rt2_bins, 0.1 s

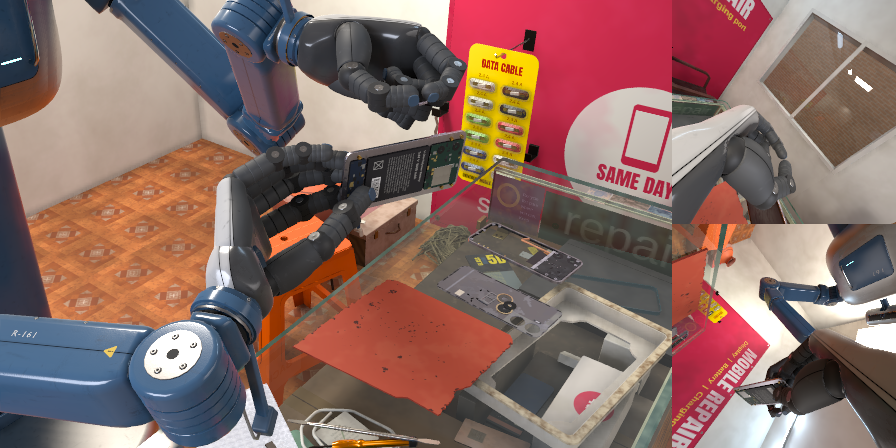R 839 39 231, 35 90 27, -94 35 4, 1, tips 21 54 177, 30 76 177, 6 76 178, -18 76 173, -39 75 155. L 880 115 322, 82 -53 -22, -54 -84 2, 0, tips 24 -53 155, 26 -78 156, 9 -64 92, -14 -60 81, -31 -59 74. Camera 1224 -500 603, -51 68 -53, 80 60 1

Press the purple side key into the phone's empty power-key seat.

0 130 129 127 127 125 129 254 128 129 127 128 128 128 128 128 128 128 128 128 128 128 128 129 127 127 126 126 129 255 128 128 128 128 128 128 128 128 128 128 128 128 128 128 128
